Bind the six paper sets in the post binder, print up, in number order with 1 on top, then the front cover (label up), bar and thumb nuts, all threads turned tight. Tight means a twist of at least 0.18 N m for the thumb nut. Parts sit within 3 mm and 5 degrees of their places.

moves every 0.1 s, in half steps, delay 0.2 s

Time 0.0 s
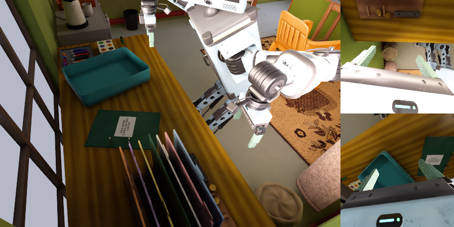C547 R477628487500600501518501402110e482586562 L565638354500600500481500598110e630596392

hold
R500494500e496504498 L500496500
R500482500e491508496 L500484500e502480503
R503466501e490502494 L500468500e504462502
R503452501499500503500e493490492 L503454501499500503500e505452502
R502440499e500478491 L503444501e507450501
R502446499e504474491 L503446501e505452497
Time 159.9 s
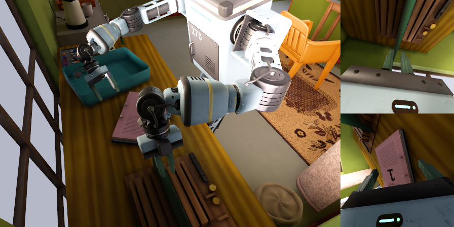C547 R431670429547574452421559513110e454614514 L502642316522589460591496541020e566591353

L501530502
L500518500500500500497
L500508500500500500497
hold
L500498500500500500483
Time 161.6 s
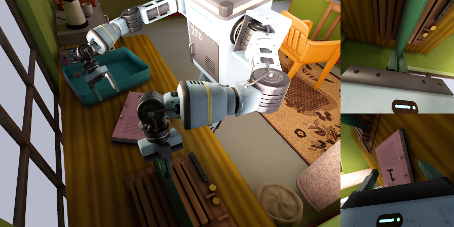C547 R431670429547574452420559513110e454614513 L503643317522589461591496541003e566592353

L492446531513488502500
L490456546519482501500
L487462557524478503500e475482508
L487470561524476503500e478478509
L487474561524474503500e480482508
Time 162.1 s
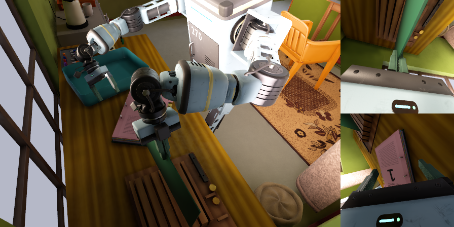C547 R431670429547574452421559513110e454614513 L500629325524594474586492551003e562587355

L487482561526474502500e481492507
L487488561526476502500e482500505
L486490559526474502500e488502504
L487492561525474500500
L487494561525474500500
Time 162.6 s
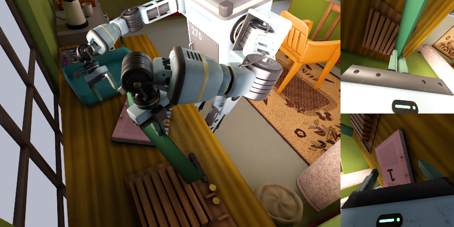C547 R431670429547574452420559513110e454614513 L496623342523597503572481566003e558583357

L486492559526474502500
L485490557526474502500
L485490557526476502500
L486494559526476502500
L488500558526474502500
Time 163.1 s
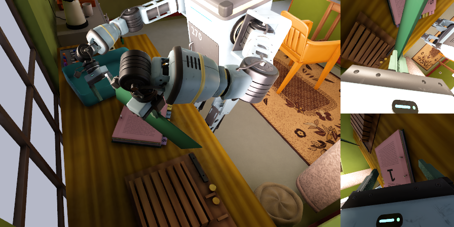C547 R431670429547574452420559513110e454614514 L493622356518594529556466575003e556586357

L490508555526472502500e522516491
L495516552526472502500
L503526548523472501500
L504534547522472500500
L504536547523472501500
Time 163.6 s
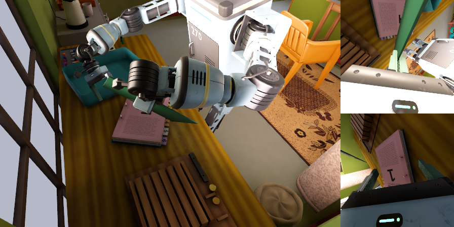C547 R431670429547574452421559513110e454614513 L490624373504584555536448577003e561591355

L506538546523472501500
L505538545523472501500
L505538545523472501500
L505538545523472501500
L504538543523472501500
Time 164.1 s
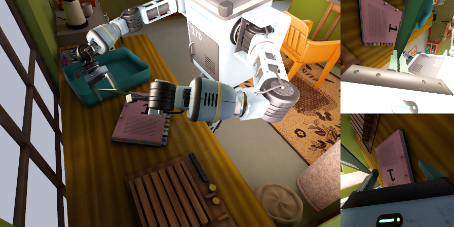C547 R431670429547574452421559513110e454614513 L491634386486570570516432572003e573599352

L504538543523472501500e545514499
L504538543523472501500
L504538543522472500500
L506540542522472500500
L505540540522472502500
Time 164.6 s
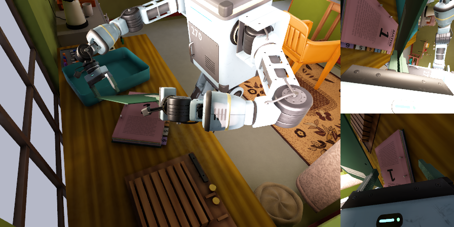C547 R431670429547574452421559513110e454614513 L491645398465554576499418558003e585604351

L505538540522472502500
L505538540523472501500
L505538540523472501500
L504538538523472501500
L504536538522472500500e523546513
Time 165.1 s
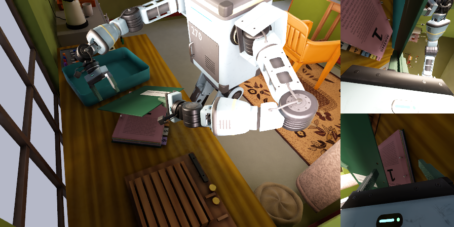C547 R431670429547574452421559513110e454614513 L492656409444538573486408537003e594610353

L502534535521474501500e519550515
L504530529517478502500e518550518
L501530529516480501500e522560525
L500532530516480501500e525574534
L498532526514482502500
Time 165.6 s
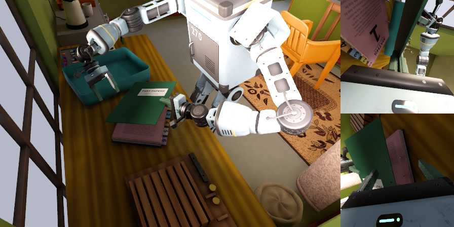C547 R431670429547574452421559513110e454614514 L493665418427525563480403516003e599621356

L494532519513486502500
L489524513508490503500
L488518506
L490510503
L496504502501500502500
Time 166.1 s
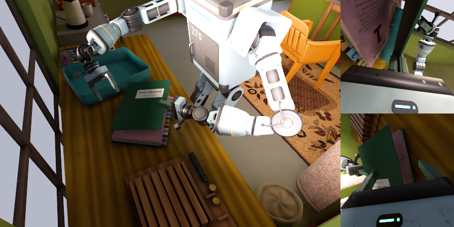C547 R431670429547574452420559513110e454614513 L491673424419519555479402503003e604638365

hold
L500498500
hold
hold
L500502500501500502500e505510509
L500506500e506514511
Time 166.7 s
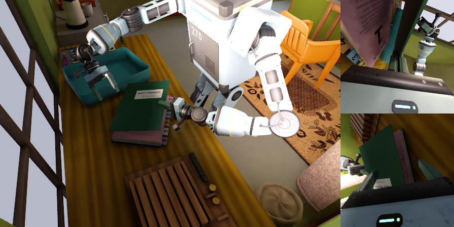C547 R431670429547574452421559513110e454614513 L491674424419519555480402503003e603640366

L499512498e506516512
L499516498e505518513
L497516499501498502500e505518513
L498514501e505518513
L500508500e506512511
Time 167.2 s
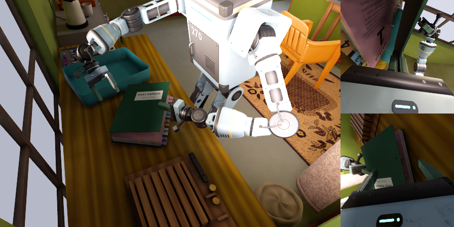C547 R431670429547574452420559513110e454614513 L491677424419518555480402502003e604643368

L500504500e505508509
Le503506505
L500500500
hold
hold
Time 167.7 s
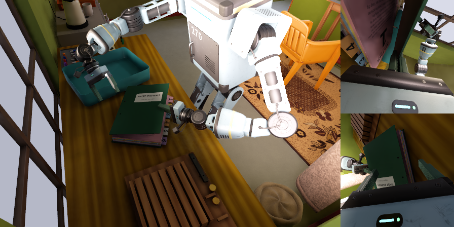C547 R431669429547574452420559513110e454614513 L490679424418518555480402502003e604645370

hold
hold
L500500500e503506505
L500502500e504508507
L501504502e505510509
L501506502e506512511
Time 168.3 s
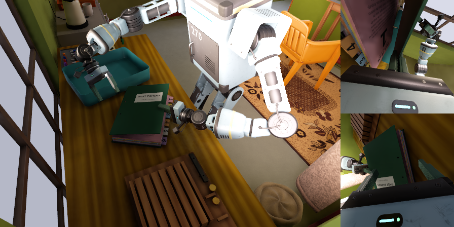C547 R431670429547574452421559513110e454614513 L490679423418518555480402502003e605645370

L500508500e506512512
L500510500e505514513
L500512500e504512512
L502514499e504514512
L502510499e504510512
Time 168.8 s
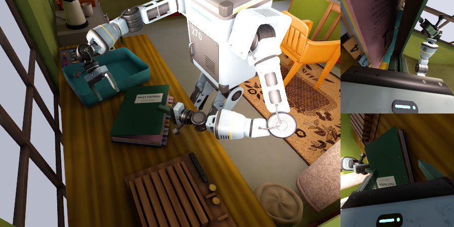C547 R431669429547574452420559513110e454614513 L490681424418518555480402502003e606648372

L500510500e503508510
Le501502502
hold
hold
L502496499500500500500
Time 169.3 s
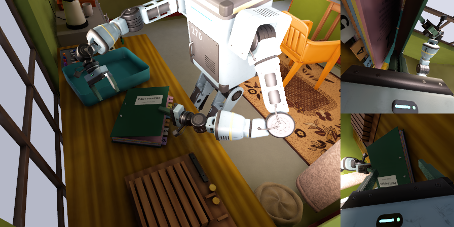C547 R431669429547574452420559513110e454614513 L490684424418518555480402502003e606650374

hold
hold
hold
L502502499
L502506499
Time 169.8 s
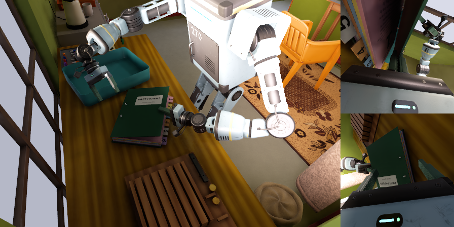C547 R431670429547574452421559513110e454614514 L490684424418518555479402502003e606650374

L503512501500500504500
L503516501500500504510
L502514499501500502506e508520525
L502510499500500500515e507514517
L500506500501498497500e500502500
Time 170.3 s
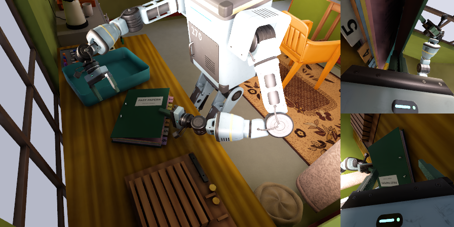C547 R431670429547574452421559513110e454614514 L491687424418516555482402502008e607653377

L501504502501500493509e491486482
L498502501497500486500e481468463
L501506502498500479500
L504512503498500474500
L504508500498502474500
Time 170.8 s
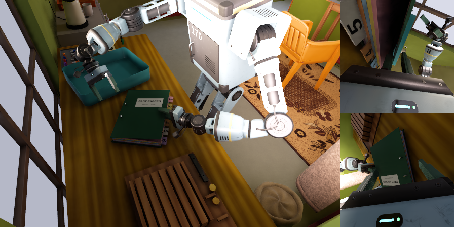C547 R431669429547574452420559513110e454614513 L491689424419523555475403503022e606651375

L510506497498502479500
L519506497497500486500
L526504498498500492500
L528498497
L528496497
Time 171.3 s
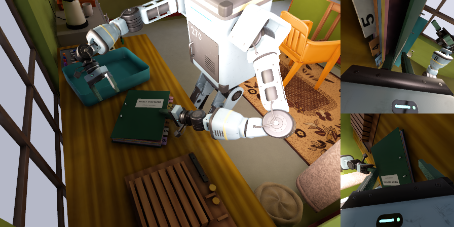C547 R431670429547574452421559513110e454614513 L494691423425538554457410505022e596636362

L528494497
L528486497
L526478498
L519478497
L513482500
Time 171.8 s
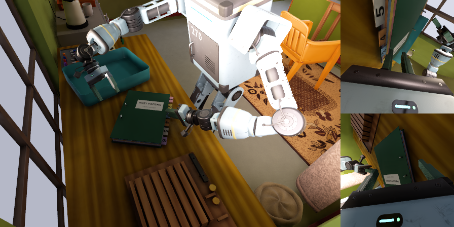C547 R431670429547574452421559513110e454614513 L501688423425539554457410505022e603633362

L506490499
hold
L500500500
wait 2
L504504491501504497510
L510510477502506495516
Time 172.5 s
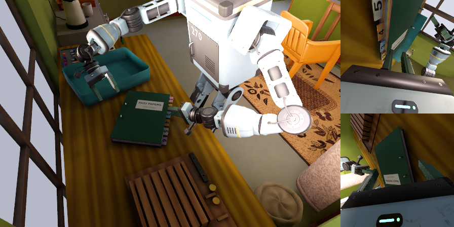C547 R431670429547574452421559513110e454614513 L504685422425539554457410505022e606629361

L518518461503510489500
R503500501500500500483 L523522450503514485500
R509504504499500503500 L527520439503512480500
R521508510499498507466 L528518436501508477500
R536512517497498511500 L522510443498500479500
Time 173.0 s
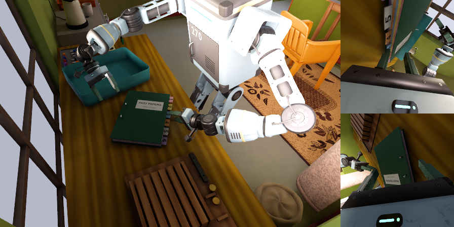C547 R431670429547574452421559513110e454614514 L507688416431542559452413506038e608627361

R548514522496498513478 L521506453493492479500
R560518529496496518500 L517502459492486477500
R571520533495494521500 L515500460492484477500
R581524534493494522483 L515498460490482476500
R587526538494494523500 L516498458489482474500
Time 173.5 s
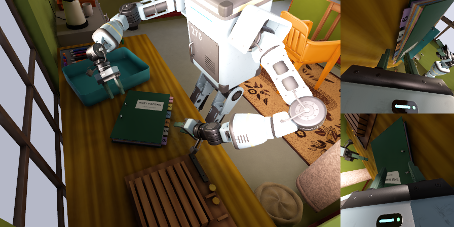C547 R442673434539578451414550510059e448614531 L514691400442558557433426507038e609618358

R591524541495492525480 L517496455489480474500
R594526541493492526500 L519498454491480473500
R593526540492494524481e496474518 L521498453491480473500
R587526538493494522500e497488508 L520498456489480474500
R582522536495492521489 L519496459490480476500
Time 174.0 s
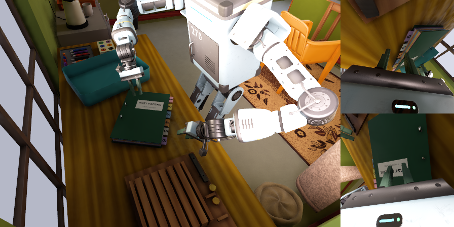C547 R465680444523583448404529503025e446610545 L518690388449576540417444500038e611609356

R582526536496494522500 L519498459490480476500
R577524535494496523500 L519496454489480474500
R563524526494496519500e514556506 L521496453490480472500
R546522519496496513500e513542500 L521496453488480472500
R528522510498498510500e511532499 L521496453489478474500
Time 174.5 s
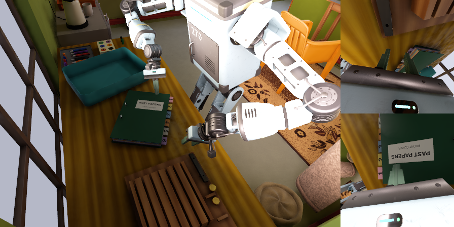C547 R488687455509583445400508496000e447617549 L524690376462590524407464488038e613605356

R514524506e509524500 L521494453489478474500
R504520503e504516500 L523494454488480472500
R500518500e503510501 L523496457490482472500
R500514500e503508501 L520496460492482475500
R499506498e502502499 L516494465492484480500
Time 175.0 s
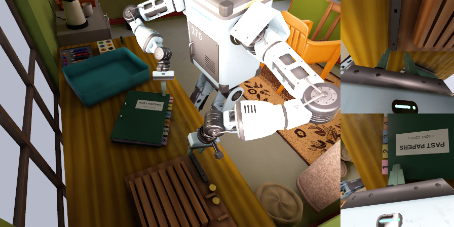C547 R495692457503582443400500495000e450625549 L529688364481598509405484473038e611606356

R500504500e500502500 L513498477493490486500
Re500502500 L508498485495494491500
R500504500500500500500
hold
L500500500500500500500
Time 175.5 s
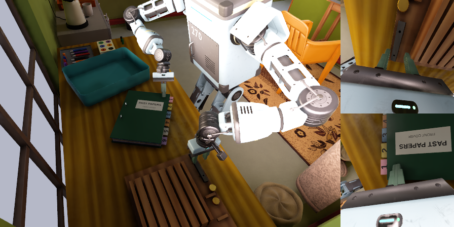C547 R495694457503582443400500495000e450626549 L534687355499600500408499460038e607608355

hold
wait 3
L500512500497500504497
L503526501496500509500
L505542502494500514500
L503550501490500516496
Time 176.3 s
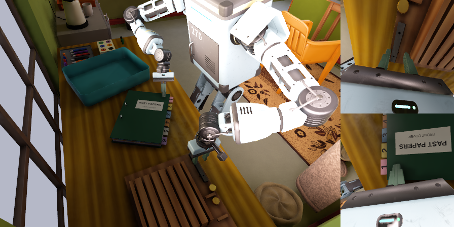C547 R495694457503582443400500495000e450627549 L534689355498600499408498460035e607608355

L501550502493502513500
L498542501497502508500
L498530496
L499518498
L497508499
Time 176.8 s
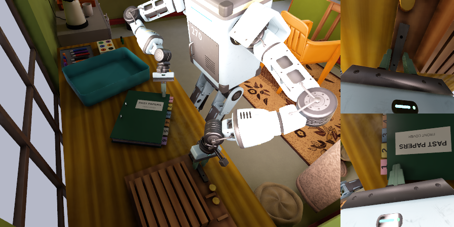C547 R495694457503582443400500495000e450627549 L535701355487599494409486461031e609609356

hold
hold
L500500500500500500493
hold
L500500500500500500493
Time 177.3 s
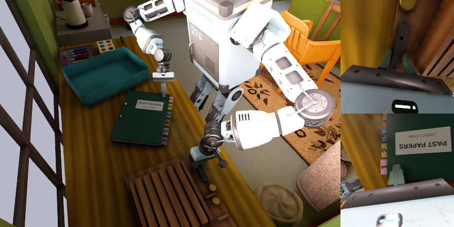C547 R495694457503582443400500495000e450627549 L534702355487599494409486461031e609611356

hold
L500500500500500500493
hold
L500500500500500500493
L500500500500498500504
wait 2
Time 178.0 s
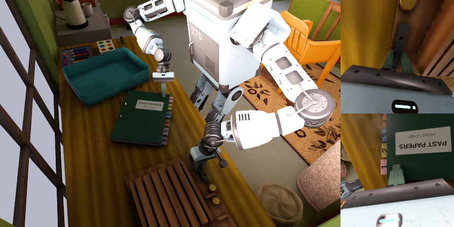C547 R495694457503582443400500495000e450627549 L534702355487599494409486461021e609611356

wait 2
L500492500
L498482501
L490472507500502500500
L481468516499502498500
L466466534497502499500
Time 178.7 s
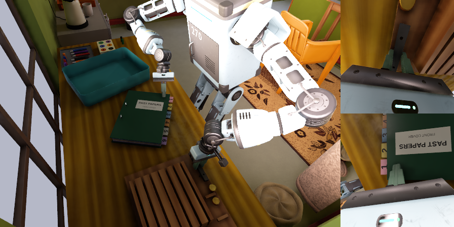C547 R495694457503582443400500495000e450627549 L534700355487599494409486461021e609610356

L449468549497504499500
L433476562498506496500
L423482569500508496500
L418484572501510497500
L420486571501512497500
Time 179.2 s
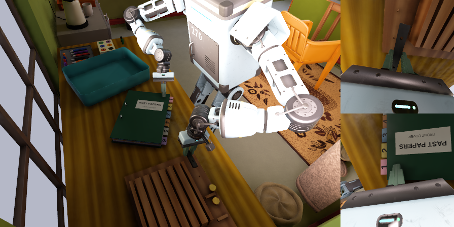C547 R495694457503582443400500495000e450627549 L521692367489599493407487465021e602615355

L419486569500516496500e401542513
L417486570500518496500e397534518
L415488571503518496500
L415490571503518496500
L416486568503518496500
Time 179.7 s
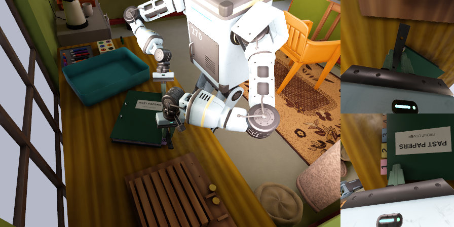C547 R495694457503582443400500495000e450627549 L501688385492599494403490476021e576628358

L416486568503518496500
L416488568503520496500
L416488568503520496500e402496553
L416488568502518495500e403488557
L418486568501518497500
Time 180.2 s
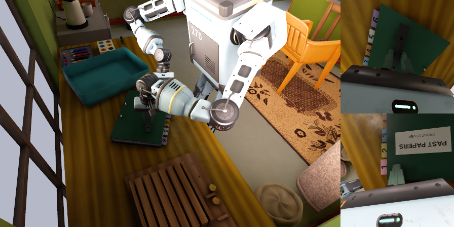C547 R495694457503582443400500495000e450627549 L478685403495600498400495493021e549634369

L427490563501516497500
L437490553501514497500
L456492536502510499500
L471494522502506499500
L487498509
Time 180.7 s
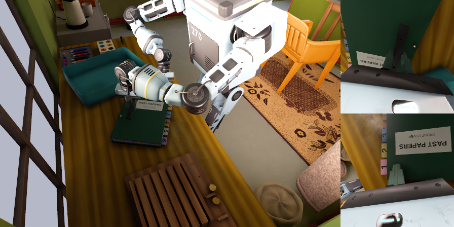C547 R495694457503582443400500495000e450627549 L456682422500600500400500510021e526631386

hold
hold
hold
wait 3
L493504504500500496500
L485508506499500489500
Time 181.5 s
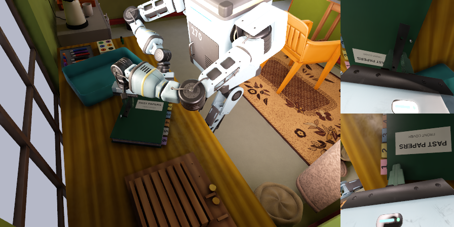C547 R495694457503582443400500495000e450627549 L454681423500600500401500511021e522630389

L475514513497500481500
L470518516497500477500
L470518516499502476500
L472518512499500480500
L482518509498500488500
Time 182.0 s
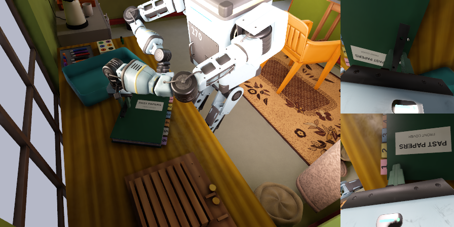C547 R495694457503582443400500495000e450627549 L450683425510599499401510511021e514627401

L491520505499500494500
L497516499
L499512498
hold
L500504500
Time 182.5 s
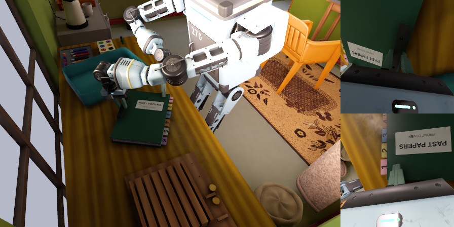C547 R495694457503582443400500495000e450627549 L445688428524597499403524511021e507623417

hold
L500500500499500498500
hold
hold
hold
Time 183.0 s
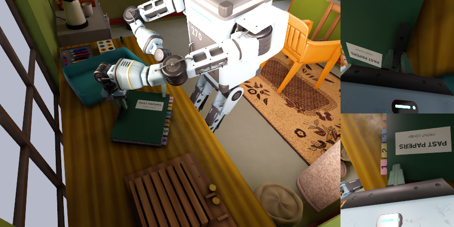C547 R495694457503582443400500495000e450627549 L445689428524597499404524511021e507623418

hold
L502504499
L502506499
L501508497
L499508498
L500510500
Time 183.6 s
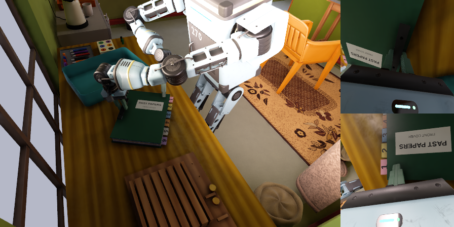C547 R495694457503582443400500495000e450627549 L445690428524597499404524511021e507623419

L500510500
L500510500
L500510500
L500508500
L500508500
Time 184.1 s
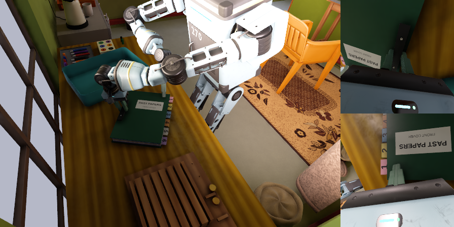C547 R495694457503582443400500495000e450627549 L445692428524597498404524511021e507624420

hold
L500508500
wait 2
L500506500
L500504500
L500502500
hold
